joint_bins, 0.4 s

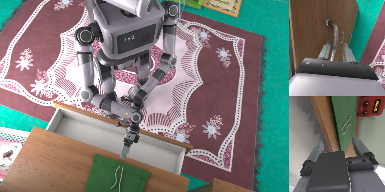R joints 46 20 -54 74 -11 -88 -5, 615 -289 895, 58 -61 -54, 38 -39 84, 94. L joints 34 -6 -74 63 -147 36 -76, 400 -185 746, 27 -65 -71, -52 53 -67, 40. Torso joints 421. Camera 866 -427 2121, -37 28 -89, 46 88 9

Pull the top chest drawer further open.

128 128 128 128 128 128 128 255 129 123 127 118 131 123 125 108 128
